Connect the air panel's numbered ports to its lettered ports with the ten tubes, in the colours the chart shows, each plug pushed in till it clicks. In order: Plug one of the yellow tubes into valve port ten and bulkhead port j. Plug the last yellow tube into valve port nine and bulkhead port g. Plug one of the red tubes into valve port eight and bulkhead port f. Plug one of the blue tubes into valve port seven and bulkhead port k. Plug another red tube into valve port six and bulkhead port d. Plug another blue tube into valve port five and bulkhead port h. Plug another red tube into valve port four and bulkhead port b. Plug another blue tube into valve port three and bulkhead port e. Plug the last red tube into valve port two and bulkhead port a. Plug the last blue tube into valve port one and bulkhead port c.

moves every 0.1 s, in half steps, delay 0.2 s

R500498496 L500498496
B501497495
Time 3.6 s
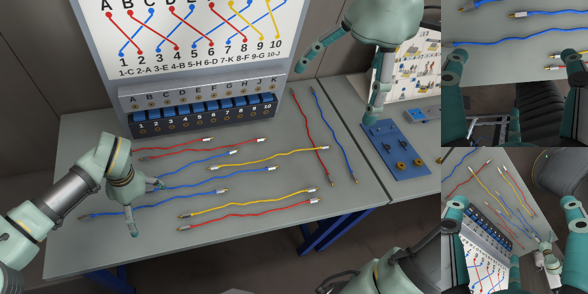C555 R556578343499600500421499439142t500418647i571541647m429541647e592552292 L449678329500600500579500562142t500582647i571459647m429459647e418614265

B504490483
B507480467
B510470452
B512461440
B514456431
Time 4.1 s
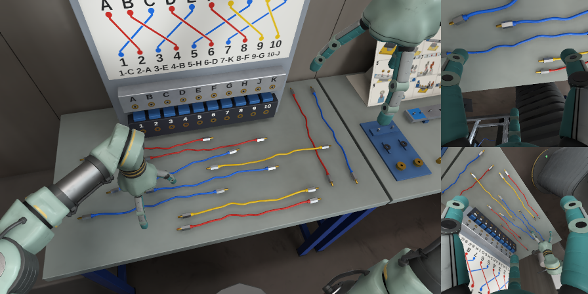C555 R565577344500600500417500444142t500418647i571541647m429541647e597552292 L458678337501600500582499557142t500582647i571459647m429459647e423614274

B514454428
B514455429
B512459435
B511465444
B508474457
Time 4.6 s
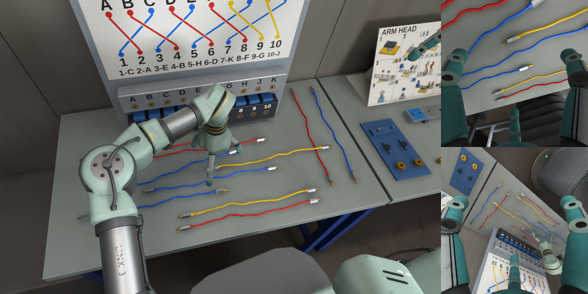C555 R612578349499600500406499466142t500418647i571541647m429541647e627552289 L506678368500600499594501535142t500582647i571459647m429459647e453614313

B506484473
hold
hold
hold
hold
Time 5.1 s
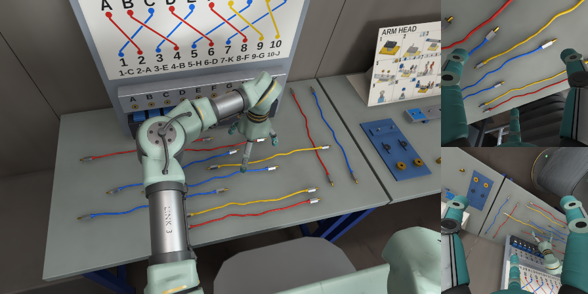C555 R631578346499600500403499476142t500418647i571541647m429541647e642552284 L527678377500600500597500524142t500582647i571459647m429459647e472614331

hold
L508498499
hold
hold
hold
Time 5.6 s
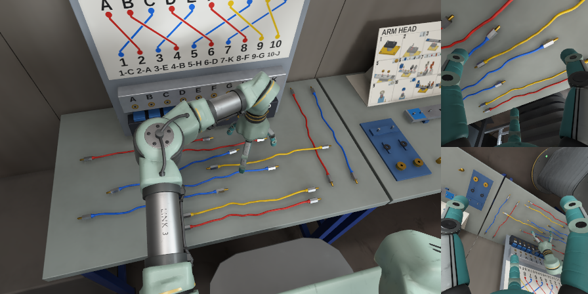C555 R631578346499600500403499476142t500418647i571541647m429541647e643552285 L527678377500600500597500524142t500582647i571459647m429459647e473614331

hold
hold
hold
hold
hold
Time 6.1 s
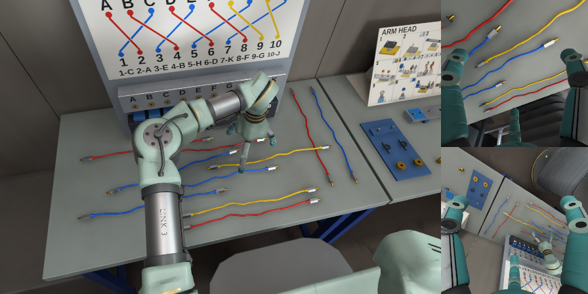C555 R630578346499600500403499476142t500418647i571541647m429541647e643552285 L527678377500600500597500524142t500582647i571459647m429459647e473614331

hold
hold
hold
hold
hold
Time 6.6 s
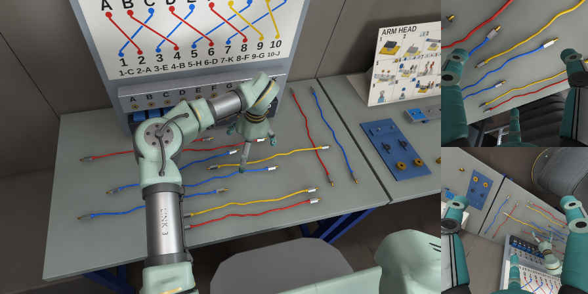C555 R630578346499600500403499476142t500418647i571541647m429541647e643552285 L527678377500600500597500524142t500582647i571459647m429459647e473614331

hold
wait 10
R469534511496478518500t500506500i495497500m505497500 L467506465486500477500t500494500i495503500m505503500
R440572526494456541500t500512500i490494500m510494500 L433514430469502453500t500488500i489506500m511506500
R416602528492436565500i490494500m510494500 L398514397459502428500t500488500i490506500m510506500
R407604519498430581500t500509499i491495499m509495499 L390504380459502411500t500491500i491505500m509505500
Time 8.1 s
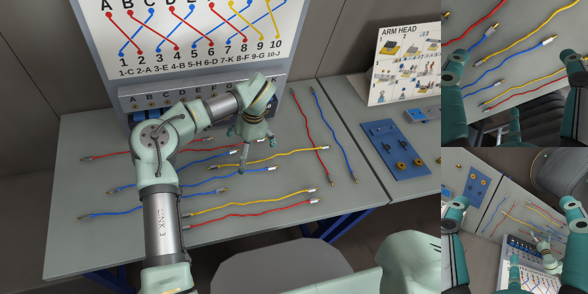C555 R626583348490599497407489465136t500424647i566538647m434538647e648557289 L523679371511599493597491524136t500576647i566462647m434462647e463618329

R409590499505432592500t500506500i491495500m509495500 L391478368466498401500t500494500i491506500m509506500
R416570480514438599500t500506500i490495500m510495500 L400450363476492396500t500495500i490506500m510506500
R427540467520450607500t500506500i490494500m510494500 L413416370490482394500t500495500i490506500m510505500
R434518464527460610500t500507500i490494500m510494500 L422390383498474396500t500493500i490505500m510505500
R445494469533474613500t500507500i490494500m510494500 L435366408505462401500t500493500i490505500m510506500
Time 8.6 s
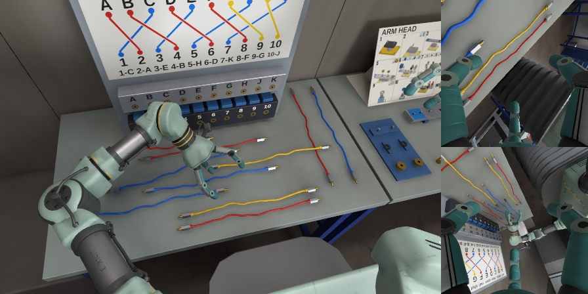C555 R607601349440578483452448430109t500435647i553531647m447531647e668582301 L505674347568569475573440532108t500565647i553470647m447470647e428638308

R454478478537488613500t500508500i490494500m510494500 L443352433505454405500t500492500i490506500m510506500
R471464493539504613500t500508500i490494496m510494496 L449344467500444412500t500492500i490506497m510506497
R485458509539518611500t500509500i490494492m510494492 L451346495494440418500t500491500i490506492m510506492
R503460534538538605500t500509500i489494488m511494488 L448360525485436427500t500491500i490506489m510506489e479508404
R515470555533552597500t500510498i490494489m510494489 L446382545478434434500t500491499i490506488m510506488
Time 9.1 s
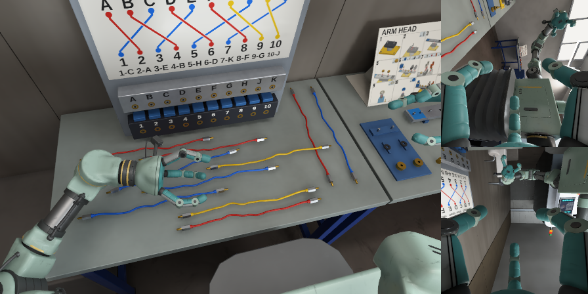C555 R596597344402513485508454412077t500447647i538522645m462522645e682618299 L493643332600507506504409542078t500554647i538478646m462478646e407653269

R523490574522564580500t500512492i496498494m504498494e497610472 L441414558471438445500t500489493i496502494m504502494
R520512584512566563500t500512489i497498497m503498497 L442442562470442455500t500488489i497502496m503502496
R504530588500560542500t500512488i498499499m502499499 L444468562468450463500t500488487i498501499m502501499
R488542584495552527500t500509495 L447484557469454469500t500490493i500500499m500500499
R471546577489542515500t500505500i491495495m509495495 L449498553469458473500t500495500i494503497m506503497
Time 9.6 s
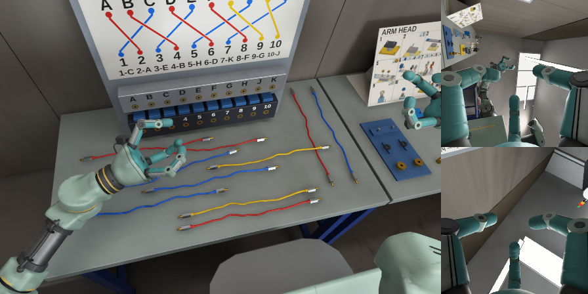C555 R599592360415452520492475404050t500464638i527516633m473516633e684645293 L480620344581472552447428544050t500537639i527484633m473484633e403654252

R461550572487536509500t500498502i499500500m501500500 L448506549470460477500t500503503i499501500m501501500
R442548566486530499500t500499498 L446520547468460481500t500500498
R427548559485524491500t500501497 L446532545464462483500t500498496
R415548552484518483500t500503497i495497498m505497498 L444544542463460488500t500496497i495503498m505503498
R408550549484514479500t500501499i501500500m499500500 L441556538459460490500t500492497i488506494m512506494
